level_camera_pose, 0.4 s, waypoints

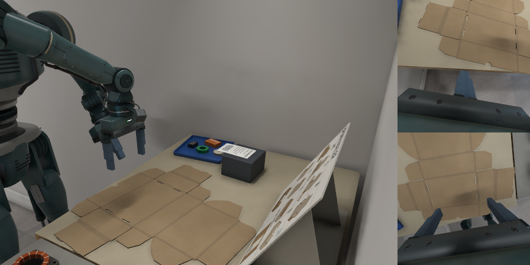R -182 402 821, 6 100 -4, -55 0 -84, 104. L -250 500 1036, 49 79 -38, -61 0 -79, 0. Base. Camera 1408, 1 37 93, 100 -3 0
R454600455506600496445500416104 L438625509549579462439500421000 B500500500

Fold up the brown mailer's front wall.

R457623445507600495439500420104 L433632510554574459439500421000
